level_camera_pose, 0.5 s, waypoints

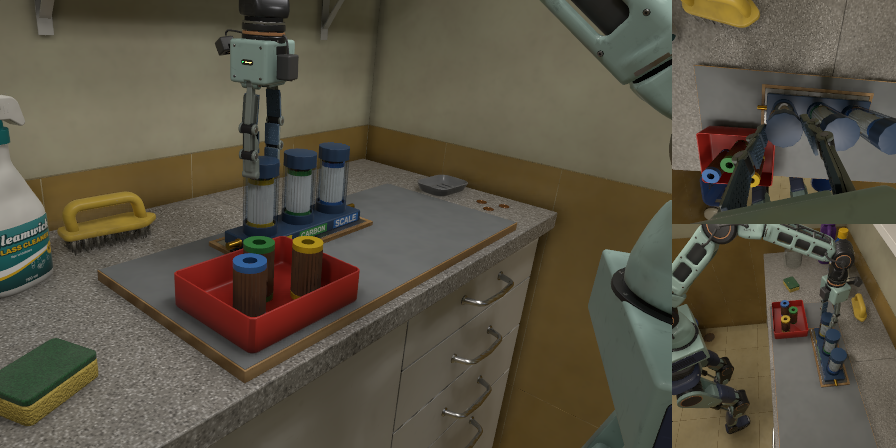R -102 228 848, 1 100 0, 36 -1 93, 57. Base. Camera 1268, 3 36 93, 100 -7 0
R475557462501600500536499593057 B500500500

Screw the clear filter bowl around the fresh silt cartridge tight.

R475557462501600500540499591047
